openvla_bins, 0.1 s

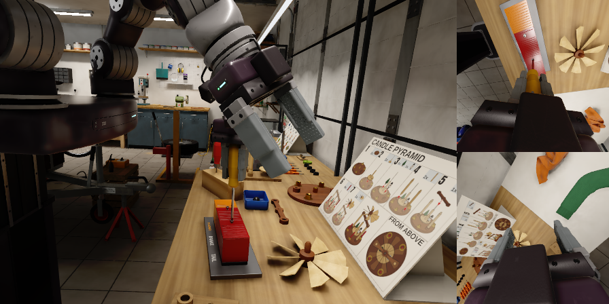R 83 -6 339, 56 83 2, -62 43 -66, 84. L 13 49 625, -4 98 21, 94 11 -33, 27. Base. Camera 386, 5 -97 -22

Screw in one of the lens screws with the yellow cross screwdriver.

128 128 128 128 128 128 229 128 128 128 127 140 131 0 128 128 128
